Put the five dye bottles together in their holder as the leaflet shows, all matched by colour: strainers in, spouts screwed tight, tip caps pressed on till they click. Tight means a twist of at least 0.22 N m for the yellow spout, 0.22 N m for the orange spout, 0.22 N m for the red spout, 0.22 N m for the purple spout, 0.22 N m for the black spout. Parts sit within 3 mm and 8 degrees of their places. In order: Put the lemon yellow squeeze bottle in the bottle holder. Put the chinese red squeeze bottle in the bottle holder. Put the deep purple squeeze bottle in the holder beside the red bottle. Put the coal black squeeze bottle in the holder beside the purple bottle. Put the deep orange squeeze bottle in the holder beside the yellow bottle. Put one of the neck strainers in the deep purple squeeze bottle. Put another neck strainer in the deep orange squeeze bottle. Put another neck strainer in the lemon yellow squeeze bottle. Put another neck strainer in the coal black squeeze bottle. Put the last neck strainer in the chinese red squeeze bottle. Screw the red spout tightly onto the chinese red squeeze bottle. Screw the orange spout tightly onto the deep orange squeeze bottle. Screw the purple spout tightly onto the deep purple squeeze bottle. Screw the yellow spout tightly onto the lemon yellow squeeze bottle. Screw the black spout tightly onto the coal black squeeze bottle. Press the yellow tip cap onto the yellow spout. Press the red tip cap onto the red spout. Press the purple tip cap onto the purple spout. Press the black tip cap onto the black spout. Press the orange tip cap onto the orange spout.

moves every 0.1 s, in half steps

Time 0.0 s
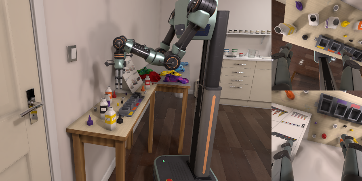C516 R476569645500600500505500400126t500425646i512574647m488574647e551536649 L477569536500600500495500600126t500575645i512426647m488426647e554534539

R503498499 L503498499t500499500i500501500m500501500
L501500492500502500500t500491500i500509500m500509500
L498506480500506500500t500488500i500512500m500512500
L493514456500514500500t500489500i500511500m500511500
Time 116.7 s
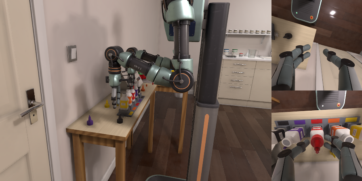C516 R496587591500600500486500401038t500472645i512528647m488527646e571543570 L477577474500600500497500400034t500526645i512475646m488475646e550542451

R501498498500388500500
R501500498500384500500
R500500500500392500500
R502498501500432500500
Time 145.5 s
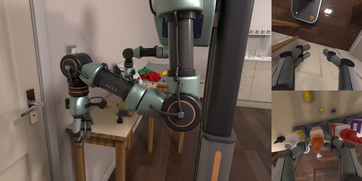C516 R490587569500600500529500596039t500471646i512527646m488527646e567518551 L459577392500600500497500400034t500526645i512475646m488475646e531542369

R503498499500390500500
R503496499500388500500
R503496499500388500500
R503498497500390500500
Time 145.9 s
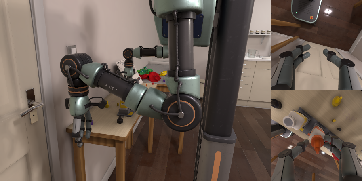C516 R491587569500600500448500586039t500471646i512527646m488527646e567517552 L458577392500600500497500400034t500526645i512475646m488475646e531542369

R503498499500390500500
R503498499500390500500
R502498501500390500500
R502498501500390500500
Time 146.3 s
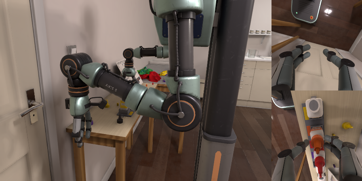C516 R491587570500600500402500520039t500471646i512527646m488527646e568517552 L459577392500600500497500400034t500526645i512475646m488475646e531542369

R502496501502390501500
R503496499502390501500
R501498498500388500500
R500498500500388500500
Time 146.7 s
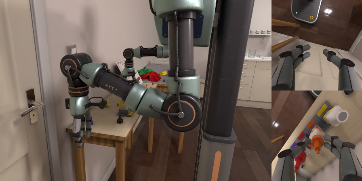C516 R491587570500600500413500451039t500471646i512527646m488527646e568517552 L459577392500600500497500400034t500526645i512475646m488475646e531542369

R500498500500388500500
R501498498501388498500
R499498497500390500500
R501498498500388500500
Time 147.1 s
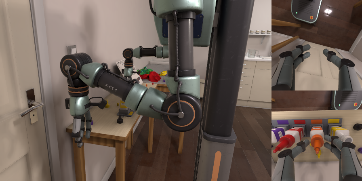C516 R490587570500600500478500402039t500471646i512527646m488527646e567517552 L458577392500600500497500400034t500526645i512475646m488475646e531542369

R501498498502390501500
R501498498502390501500
R501498498500388500500
R499498497500386500500
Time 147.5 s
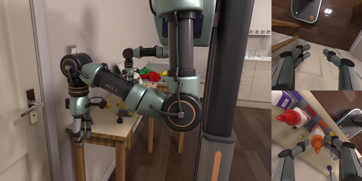C516 R490587570500600500565500424039t500471646i512527646m488527646e567517552 L459577392500600500497500400034t500526645i512475646m488475646e531542369

R500496496500388500500
R502496496500416500500
R502498496500458500500
hold
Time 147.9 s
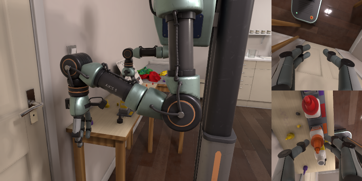C516 R490587570500600500593500464039t500471646i512527646m488527646e567518552 L458577392500600500497500400034t500526645i512475646m488475646e531542369

R501498498
hold
Rt500505500i500496500m500495500
R501498498502504501500
R501498498502508501500t500505500
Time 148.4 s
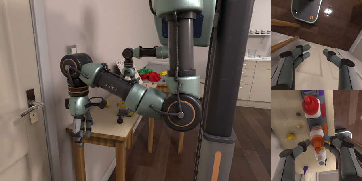C516 R490587570500600500593500462032t500475646i512524646m488524646e567518552 L458577392500600500497500400034t500526645i512475646m488475646e531542369

R503498499500508500500t500505500i500496500m500495500
R503498499500508500500t500505500i500496500m500495500
R501496498500508500500t500501500i500496500m500500501
R501498498500530500500t500511496i500493498m500492498
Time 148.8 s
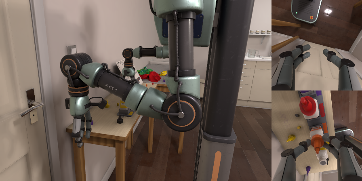C516 R490587570500600500589500455029t500477646i512522647m488523647e567518552 L459577392500600500497500400034t500526645i512475646m488475646e531542369

R503498499500572500500t500523490i500485495m500483494
R503498499500600500500t500531484i500478491m500476490
R503498499500608500500i500478491
R503498499500612500500i500476491m500475490
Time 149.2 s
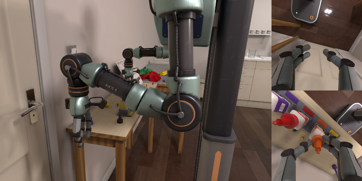C516 R490587570500600500537500407025t500480645i512522646m488522647e567518552 L458577392500600500497500400034t500526645i512475646m488475646e531542369

R503498499502610501500t500529486
R503498499502612501500
R503498499500612500500
R503498499500612500500
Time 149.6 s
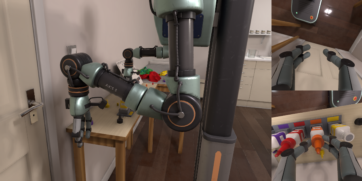C516 R490587570500600500466500406025t500480645i512522646m488522647e567518552 L459577392500600500497500400034t500526645i512475646m488475646e531542369

R503498497500612500500
R503498497500612500500
R503498497502610501500
R503498497502610501500
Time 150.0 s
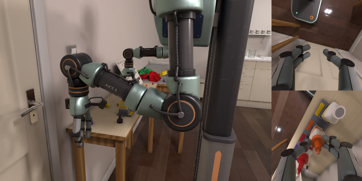C516 R491587570500600500404500471025t500480645i512522646m488522647e567517552 L458577392500600500497500400034t500526645i512475646m488475646e531542369

R502496496500610500500
R502496496500612500500
R502498496500608500500
R502498496500612500500
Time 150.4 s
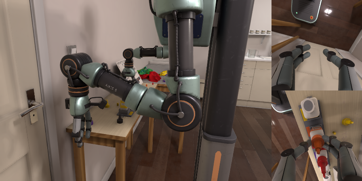C516 R491587570500600500414500551025t500480645i512522646m488522647e567517552 L458577392500600500497500400034t500526645i512475646m488475646e531542369

R502498496500612500500
R500498496500610500500
R499498497500612500500
R499498497502612501500
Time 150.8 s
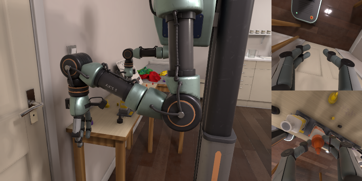C516 R490587569500600500470500595025t500480645i512522646m488522647e567518551 L459577392500600500497500400034t500526645i512475646m488475646e531542369

R501498498502610501500
R501498498499612502500
R501498498499610502500
R501498498500612500500
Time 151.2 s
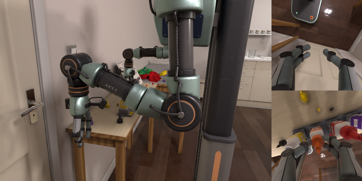C516 R490587569500600500557500582025t500480645i512522646m488522647e567518551 L459577392500600500497500400034t500526645i512475646m488475646e531542369

R501498498500612500500
R500498500500612500500
R500498500500614500500
R500498500500588500500
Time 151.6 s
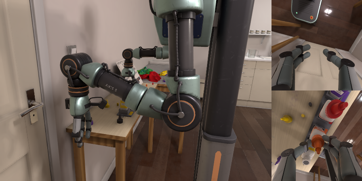C516 R490587570500600500599500515025t500480645i512522646m488522647e566518551 L459577392500600500497500400034t500526645i512475646m488475646e531542369

R501498498502544501500
hold
Rt500528487i500476490m500475489
R501496498
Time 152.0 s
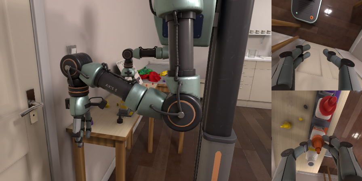C516 R490587570500600501600500504025t500480645i512522646m488521647e566519551 L459577392500600500497500400034t500526645i512475646m488475646e531542369

R501496498499498502500t500515495i500487496m500487496
R501496498499496502500t500501500i500500501m500500501
R501496498500494500500t500499499i500502500m500502500
R502496496500492500500t500498499i500503500m500503500
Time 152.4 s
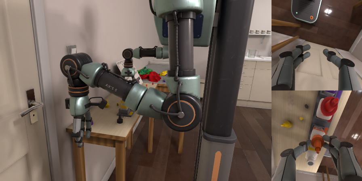C516 R490587570500600500600500508029t500477645i512523647m488523647e567518551 L459577392500600500497500400034t500526645i512475646m488475646e531542369

R502496496500470500500t500497499i500503499m500503499
R502496496500428500500t500496500i500504500m500504500
R502496496500400500500t500495501i500504500
R503498497500390500500i500502500
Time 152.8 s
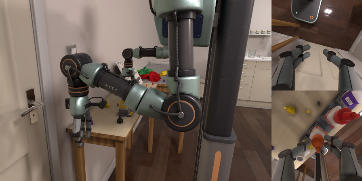C516 R490587569500600500581500559037t500473645i512527646m488527647e567518551 L458577392500600500497500400034t500526645i512475646m488475646e531542369

R503498497500388500500m500501500
R503498497500388500500
R503498497500390500500
R503498499502386501500
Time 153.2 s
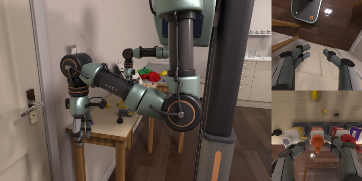C516 R490587569500600500510500599039t500472646i512528646m488527647e567518551 L458577392500600500497500400034t500526645i512475646m488475646e531542369

R503498499502390501500
R503498499500390500500
R503498499500388500500
R503496499500390500500
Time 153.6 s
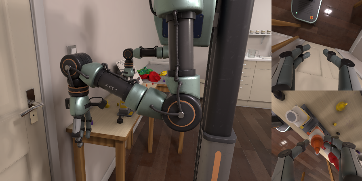C516 R490587569499600500433500574039t500472646i512528646m488527647e567518551 L459577392500600500497500400034t500526645i512475646m488475646e531542369

R503496499501390498500
R503498499501390498500
R503498499500390500500
R503498499500390500500
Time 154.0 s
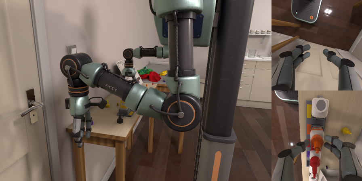C516 R491587570500600500400500501039t500472646i512528646m488527647e567517552 L458577392500600500497500400034t500526645i512475646m488475646e531542369

R502498501500388500500
R500498500500388500500
R500496500500390500500
R501498498500390500500
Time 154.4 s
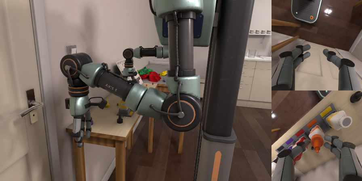C516 R490587570500600500432500427039t500472646i512528646m488527647e567517552 L459577392500600500497500400034t500526645i512475646m488475646e531542369

R501498498500390500500
R501498498500390500500
R501498498500388500500
R499498497502386501500
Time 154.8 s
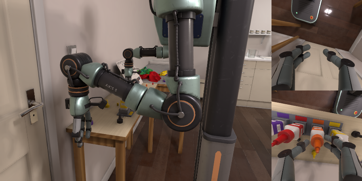C516 R490587570500600500508500400039t500472646i512528646m488527647e567517552 L459577392500600500497500400034t500526645i512475646m488475646e531542369

R499498497502388501500
R501498498501390498500
R501498498501388498500
R499498497500390500500
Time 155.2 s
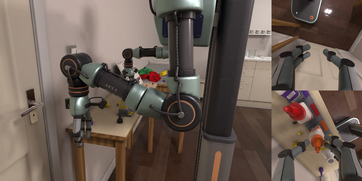C516 R490587570500600500578500438039t500472646i512528646m488527647e566518551 L458577392500600500497500400034t500526645i512475646m488475646e531542369

R499496497500414500500
R502496496500456500500
hold
R503498499
hold
Rt500505500i500496500m500495500
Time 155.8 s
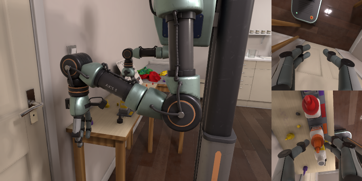C516 R490587570500600500593500464039t500472646i512528646m488527647e566518551 L459577392500600500497500400034t500526645i512475646m488475646e531542369

R501498498500504500500
R503498499500508500500t500505500i500496500m500495500
R503498499502508501500t500505500i500496500m500495500
R501498498502506501500t500505500i500496500m500494500
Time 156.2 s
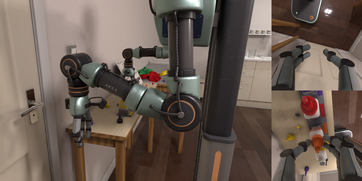C516 R490587570500600500592500460030t500476646i512524646m488523647e567518551 L458577392500600500497500400034t500526645i512475646m488475646e531542369

R501498498500508500500t500500499m500499500
R503498499500530500500t500506498i500496499m500495498
R503498499500564500500t500518493i500488496m500486495
R503498499499588502500t500529487i500480493m500478491
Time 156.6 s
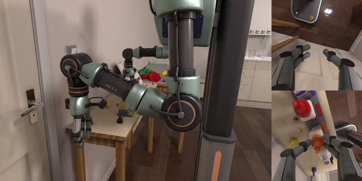C516 R490587570500600500579500438027t500477645i512522646m488521647e567518551 L459577392500600500497500400034t500526645i512475646m488475646e531542369

R503498499499596502500t500531485i500478491m500476490
R503498499500600500500m500475490
R503498499500598500500i500477491
R503496499500598500500
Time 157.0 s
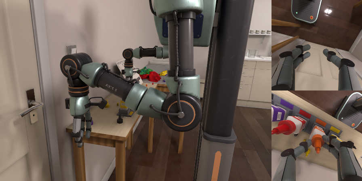C516 R490587570500600500526500403025t500479645i512522646m488521646e567518552 L459577392500600500497500400034t500526645i512475646m488475646e531542369

R503496497500598500500
R503498497500598500500
R503498497502598501500
R503498497500596500500
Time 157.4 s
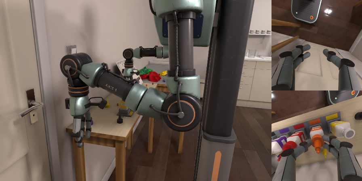C516 R490587570500600500447500415025t500479645i512521646m488521646e567517552 L458577392500600500497500400034t500526645i512475646m488475646e531542369

R502498496500598500500
R501498498500600500500
R502498496500600500500
R503498497500586500500
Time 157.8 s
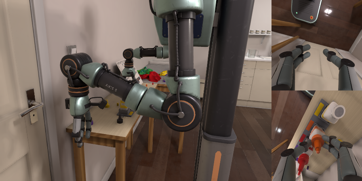C516 R491587570500600500407500464025t500479645i512521646m488521646e567517552 L459577392500600500497500400034t500526645i512475646m488475646e531542369

R502498496500562500500
R501498498500548500500
R501498498500542500500
R502498496500542500500
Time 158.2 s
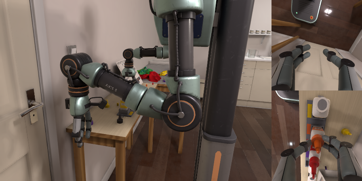C516 R491587570500600500401500513025t500479645i512521646m488521646e567518551 L459577392500600500497500400034t500526645i512475646m488475646e531542369

R502498496502540501500
R502498496502540501500
R501498498500540500500
R501496498500540500500
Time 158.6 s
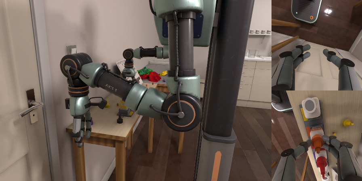C516 R491587570500600500408500538025t500479645i512521646m488521646e567518551 L459577392500600500497500400034t500526645i512475646m488475646e531542369

R501496498500540500500
R503498499500542500500
R501498498500542500500
R502498496500540500500
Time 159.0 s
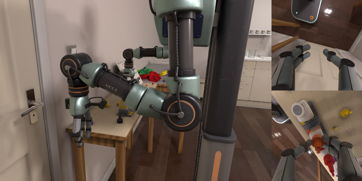C516 R491587570500600500426500568025t500479645i512521646m488521646e567518551 L458577392500600500497500400034t500526645i512475646m488475646e531542369

R502498496500540500500
R501498498500540500500
R501498498500540500500
R501498498502540501500
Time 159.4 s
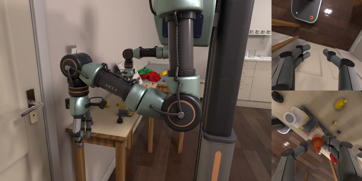C516 R490588569500600500446500584025t500479645i512521646m488521646e567518551 L459577392500600500497500400034t500526645i512475646m488475646e531542369

R502498496502542501500
R502496496500540500500
R501496498500540500500
R500498500499540502500
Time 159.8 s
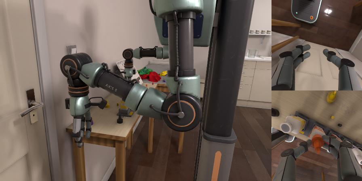C516 R490587569500600500478500598025t500480645i512522646m488521646e567518551 L459577392500600500497500400034t500526645i512475646m488475646e531542369

R501498498499540502500
R501498498500540500500
R501498498500540500500
R501498498500540500500
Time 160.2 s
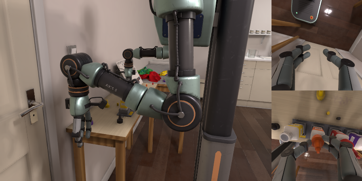C516 R490588569500600500508500600025t500480645i512522646m488521646e567518551 L459577392500600500497500400034t500526645i512475646m488475646e531542369

R501498498500542500500
R501498498500542500500
R501498498500540500500
R501498498500530500500
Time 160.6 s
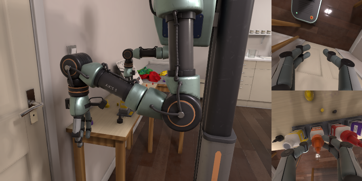C516 R490588569500600500535500594025t500480645i512521646m488521646e567518551 L458577392500600500497500400034t500526645i512475646m488475646e531542369

R501498498500514500500
Rt500528487
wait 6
R501496498t500518493i500486495m500484495
Rt500503499i500497499m500497499
Rt500499500i500501500m500501500
Rt500498500i500502500m500502500
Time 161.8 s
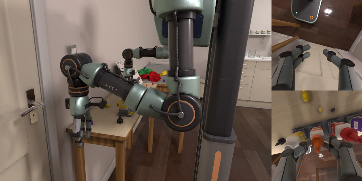C516 R490587569500600500544500590029t500477645i512523646m488523647e566518551 L459577392500600500497500400034t500526645i512475646m488475646e531542369

Rt500497500i500503500m500503500
R503494499t500494500i500506500m500506500
R503480499t500491500i500509500m500508500
R502464496t500494500i500506500m500506500
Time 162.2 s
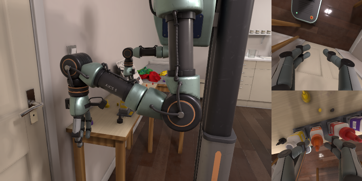C516 R490586570500600500544500590039t500472645i512528646m488528647e567517552 L458577392500600500497500400034t500526645i512475646m488475646e531542369

R502444496i500503500m500503500
R498432495500496500500
R478434484500482500500
R457446468500464500500
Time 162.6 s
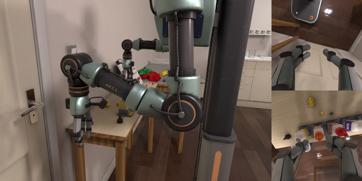C516 R487572567500600500535500594045t500469645i512531646m488531647e567511558 L459577392500600500497500400034t500526645i512475646m488475646e531542369

R437470449500446500500
R425490431500430500500
R427510421501418498500
R433524419501410498500
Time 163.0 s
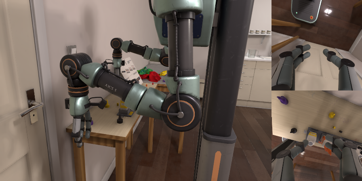C516 R471572553500600500482500598045t500469645i512531646m488531647e550528542 L458577392500600500497500400034t500526645i512475646m488475646e531542369

R435536418500404500500
R439542419501402503500
R442546421501402503500
R444548422502406501500
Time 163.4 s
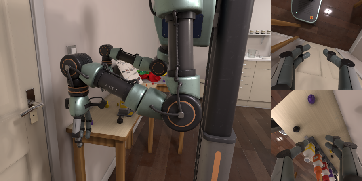C516 R458581536500600500421500561045t500469645i512531646m488531647e535537519 L459577392500600500497500400034t500526645i512475646m488475646e531542369

R444550422500412500500
R445550424500424500500
R447552425502440501500
R448550428501458503500
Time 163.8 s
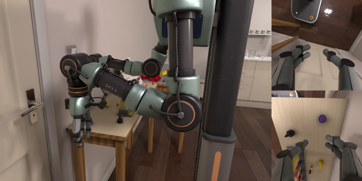C516 R445593519501600500401501514045t500469645i512531646m488531647e523538502 L458578392500600500497500400034t500526645i512475646m488475646e531542369

R457544438499478502500
R466538448
R478526465
R488514477
